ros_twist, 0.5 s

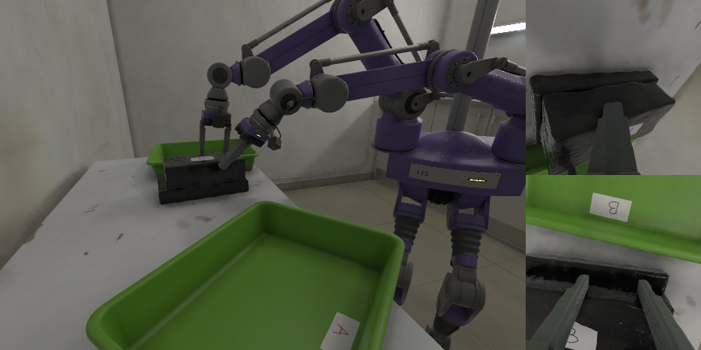R 369 -667 87, 7 -12 -99, -76 64 -13, 60. L 447 -571 97, 23 -64 -73, 86 -22 46, 0. Camera 1001 -160 313, -83 -44 -34, -47 89 -1

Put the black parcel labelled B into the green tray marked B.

right_twist: {linear: {x: 0.000, y: 0.002, z: 0.046}, angular: {x: 0.00, y: 0.00, z: 0.00}}
right_gripper: {position: 0.060}
left_twist: {linear: {x: 0.001, y: 0.000, z: 0.043}, angular: {x: 0.00, y: 0.00, z: 0.00}}
left_gripper: {position: 0.000}
